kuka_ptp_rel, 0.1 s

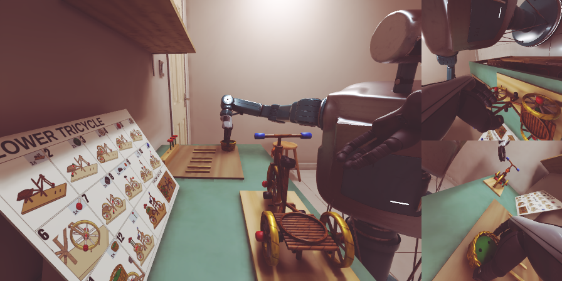R joints 120 139 -85 89 118 -99 -80, 146 -617 852, 0 0 -100, 81 59 0, 51, tips 15 2 125, 15 92 126, 6 44 73. L joints 120 29 -81 104 120 -58 -98, 501 -38 989, 53 -53 -66, 83 49 27, 30, tips 15 -25 124, 21 -69 125, 4 -69 125. Torso joints 136. Base. Camera 923 10 1121, -69 -67 -25, -69 72 -1

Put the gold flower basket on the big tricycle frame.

R: PTP_REL {A1 -0.08, A2 -0.02, A3 0.18, A4 0.02, A5 0.07, A6 -0.09, A7 0.10}
R: GRIP(35.2)
R: SET_middle({middle_x 0.0, middle_y 0.0, middle_z -1.1})
L: GRIP(29.7)
